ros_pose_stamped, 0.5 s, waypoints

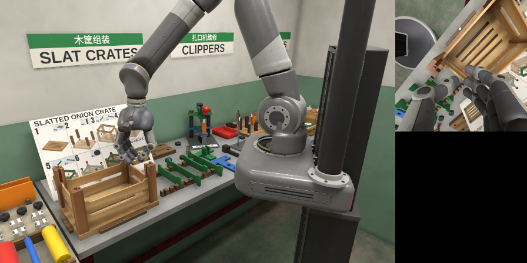R 517 53 170, 8 1 -100, 98 16 8, 9, tips 0 -16 175, 30 16 178, 0 16 178, -30 16 178. Base. Camera 54 801 570, 29 -89 -34, -95 -31 0
pose: {position: {x: 0.5174, y: 0.0527, z: 0.1698}, orientation: {x: 0.646, y: 0.762, z: 0.031, w: 0.028}}
gripper: {position: 0.0093}
thumb: {thumb_x: 0.0000, thumb_y: -0.0165, thumb_z: 0.1754}
index: {index_x: 0.0303, index_y: 0.0159, index_z: 0.1780}
middle: {middle_x: 0.0000, middle_y: 0.0161, middle_z: 0.1777}
ring: {ring_x: -0.0303, ring_y: 0.0159, ring_z: 0.1778}
base: {forward: 0.0000, left: 0.0000, turn_left: 0.000}

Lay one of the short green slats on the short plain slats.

pose: {position: {x: 0.4754, y: -0.0529, z: 0.1152}, orientation: {x: 0.377, y: 0.925, z: 0.032, w: 0.014}}
gripper: {position: 0.0112}
thumb: {thumb_x: 0.0000, thumb_y: -0.0183, thumb_z: 0.1761}
index: {index_x: 0.0303, index_y: 0.0160, index_z: 0.1782}
middle: {middle_x: 0.0000, middle_y: 0.0161, middle_z: 0.1778}
ring: {ring_x: -0.0303, ring_y: 0.0164, ring_z: 0.1780}
